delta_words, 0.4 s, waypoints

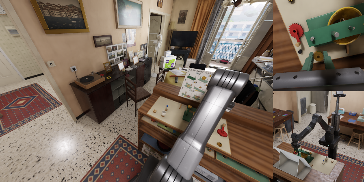R 637 559 511, 0 100 0, -73 0 68, 27. Base. Camera 687, 0 57 82, 100 0 0

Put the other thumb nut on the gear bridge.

R left 16 up 34 near 24 ccw 15 close 9 B500500500
